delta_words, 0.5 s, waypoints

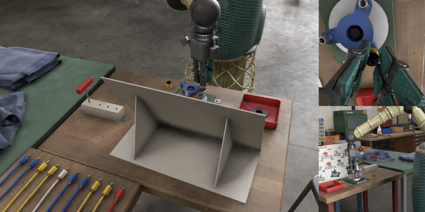R 115 543 829, 0 100 0, 75 1 66, 17. Camera 658, -4 62 78, 100 7 0

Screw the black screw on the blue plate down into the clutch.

R up 1 tipaway 0 open 11
